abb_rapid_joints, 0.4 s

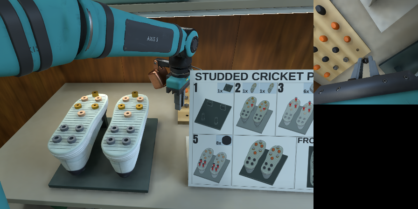R joints 47 4 104 0 71 -94, 490 -455 75, 1 0 -100, -73 69 -1, 17. Base. Camera -83 -265 478, 82 -15 -55, -21 -98 -5
MoveAbsJ [46.8,3.9,104.4,0.5,70.9,-93.7], vmax, fine, tool0;
g_MoveTo 17.3;
Set_base [0.0,0.0,0.0];

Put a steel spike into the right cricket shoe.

MoveAbsJ [41.9,-2.4,103.6,0.6,78.3,-99.5], vmax, fine, tool0;
g_MoveTo 11.3;
Set_base [0.2,0.0,0.0];
